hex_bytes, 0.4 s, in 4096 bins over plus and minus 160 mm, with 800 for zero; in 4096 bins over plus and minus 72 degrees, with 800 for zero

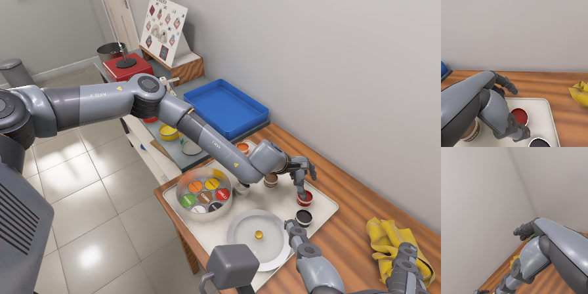R 127 283 122, 30 43 85, 94 1 -34, 96, tips 17 -13 122, 29 106 123, 6 107 125, -18 107 121. L 239 646 471, 40 86 -30, -49 -8 -87, 46, tips 17 -3 124, 27 -88 125, 6 -44 75, -13 -41 67. Base. Camera 1543, -4 70 71, 100 5 0

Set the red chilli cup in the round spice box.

8008008008008008000008008008008008008008008008008008008007C17F98697FE7FC7FEA3C7FF7C37FA7FB82A7F48008037FA7FF803801800800800
